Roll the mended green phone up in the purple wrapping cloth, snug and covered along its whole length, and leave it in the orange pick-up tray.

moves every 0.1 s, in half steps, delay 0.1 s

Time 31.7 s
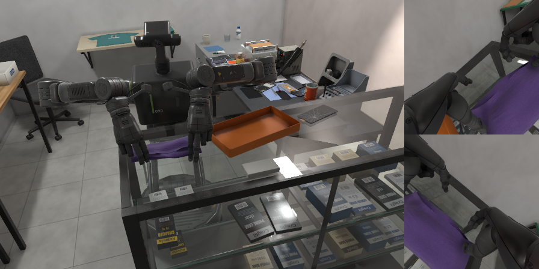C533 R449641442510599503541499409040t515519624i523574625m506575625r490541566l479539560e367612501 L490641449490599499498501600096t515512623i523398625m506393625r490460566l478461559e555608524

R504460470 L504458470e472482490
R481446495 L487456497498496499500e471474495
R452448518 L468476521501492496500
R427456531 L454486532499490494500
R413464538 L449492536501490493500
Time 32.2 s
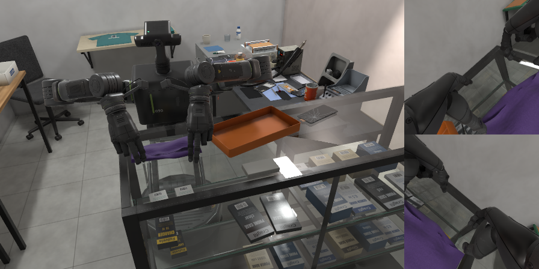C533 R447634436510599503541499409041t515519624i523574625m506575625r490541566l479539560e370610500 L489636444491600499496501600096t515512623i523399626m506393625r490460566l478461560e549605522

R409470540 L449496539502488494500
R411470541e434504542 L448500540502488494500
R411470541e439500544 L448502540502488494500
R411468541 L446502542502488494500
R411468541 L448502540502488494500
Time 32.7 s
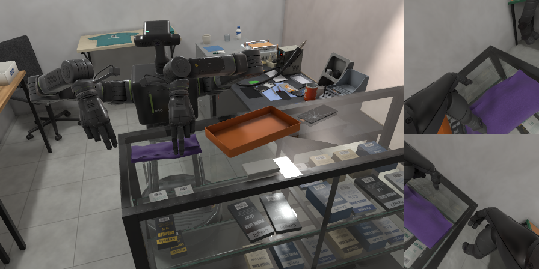C533 R425626445510599503541498409041t515519624i523574625m506575625r490541566l479539560e353610511 L476635453496600499486500599096t515512623i523399626m506393625r490460566l478461560e541599521

R418472539 L450502537501488496500
R448480527 L467502525501492496500
hold
R502496501 L503498502
hold
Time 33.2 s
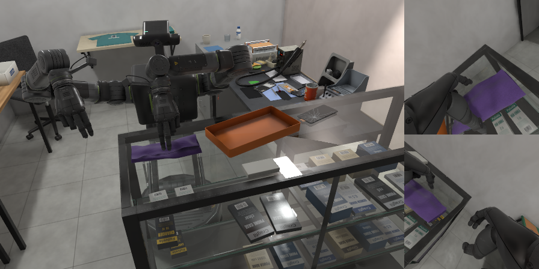C533 R408621453510599503541498409041t515519624i523574625m506575625r490541566l479539560e343612518 L466636460501600500478500598096t515512623i523399626m506393625r490460566l478461560e532596520

hold
hold
L501516498e498504496
L505534494499498502500e504508495
L505544494e506514492
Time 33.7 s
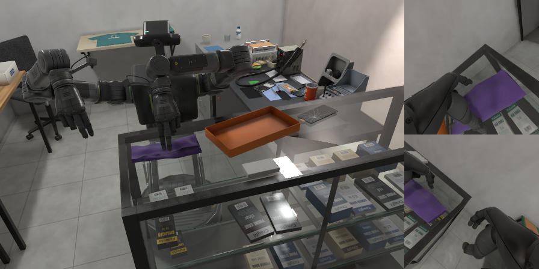C533 R409621452510599503541499409041t515519624i523574625m506575625r490541566l479539560e343612518 L466637459501600500478500598096t515512623i523399626m506393625r490460566l478461560e532596520

L504536498
R503498502 L500528503
L502518504
L502510504
L503504502
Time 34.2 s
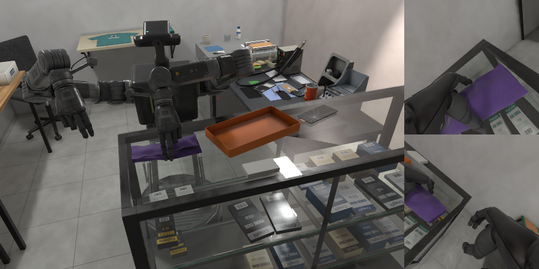C533 R409621452510599503541499409041t515519624i523574625m506575625r490541566l479539560e343612518 L466646458500600500477500597096t515512623i523399626m506393625r490460566l478461560e533599518

Li501495498
Li501494498
Li501494498
Li500496499
Li500499500
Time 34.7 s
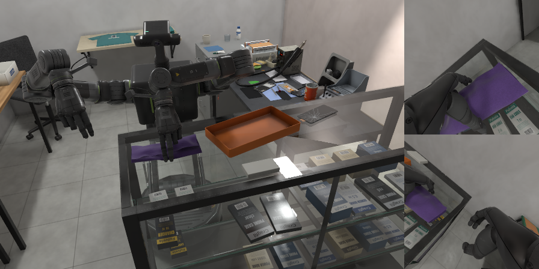C533 R409621452510599503541499409041t515519624i523574625m506575625r490541566l479539560e343612518 L466646458500600499477501597096t515512623i524394624m506394625r490460566l478461560e533599518

hold
Lt500495501i500506501m500506500
L502500504t500489501i500511501m500511500
L501500506t500489501i500511500m500513500
L501500508t500487500i500508499m500513500
L501500508t500487500i500510499m500513500
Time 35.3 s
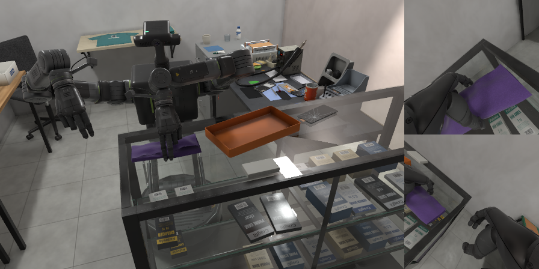C533 R409621452510599503541499409041t515519624i523574625m506575625r490541566l479539560e343612518 L466646458500600499477501597086t515503624i524404626m506401625r490460566l478461560e533599518

Lt500493501i500503501m500504501
L501500506t501482500i499511501m500509500r500500499l500500499
Lt502466497i499519500m499517499r500500497l501500497
Lt503455492i498525499m499523497
Lr500500497l501499497
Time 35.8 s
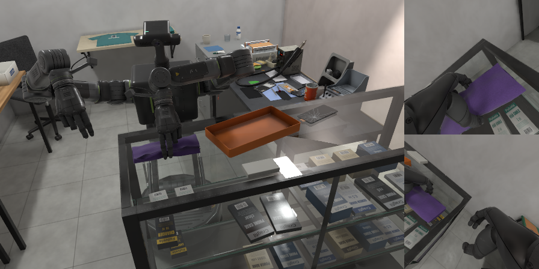C533 R409621452510599503541499409041t515519624i523574625m506575625r490541566l479539560e343612518 L466646459500600499477501597074t515497624i524408625m506408625r490460565l479461558e533599518

Lr500500497l501500498
Lr500500497l500500498
Lr500500497l500500498
Lr500500497l500500498
Ll500499498
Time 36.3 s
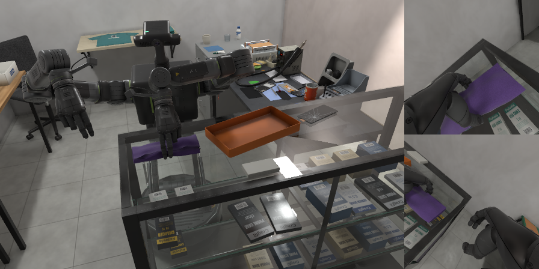C533 R409621452510599503541499409041t515519624i523574625m506575625r490541566l479539560e343612518 L466646459500600499477501597074t515497624i524408625m506408625r491460560l479460554e533599518

Lr500499498l500499498
hold
Ll500499499
L502496504r499499499l500499499
L502490504
L502472504r499499499
L502448501r500498499
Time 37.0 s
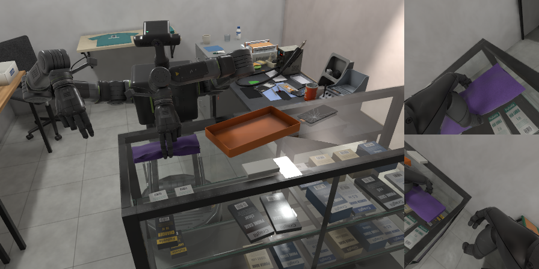C533 R409621452510599503541499409041t515519624i523574625m506575625r490541566l479539560e343612518 L466645459500600500477500597074t515497625i524408625m506408625r490459557l478458551e533599518

L500426503i499524498
L502414504
L502426504e483474515
L502458501
hold
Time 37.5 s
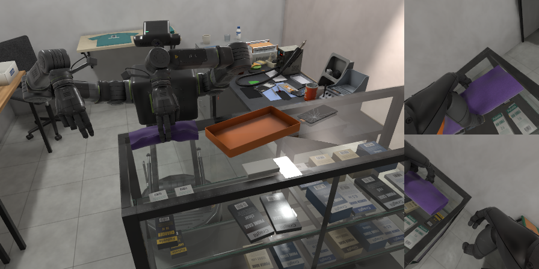C533 R409621452510599503541499409041t515519624i523574625m506575625r490541566l479539560e343612518 L466629460500600500477500597074t515497624i524408625m506408625r490457556l478458551e531594521

Lt503455491
L503498502i498524498m500523496
L502496504500500500500
L502496504
hold
hold
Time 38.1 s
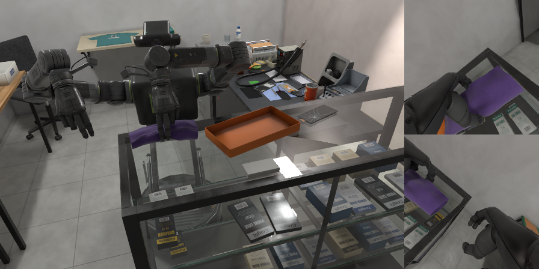C533 R409621452510599503541499409041t515519624i523574625m506575625r490541566l479539560e343612518 L466629460500600500477500597072t515497625i524409625m507410625r490457556l478458551e530593522

hold
L544498512500496500500
L585498525500492500500
L615496533500488500500t503455491e591506537
L613496534500488500500e586506543
L609498533500488500500e582510545
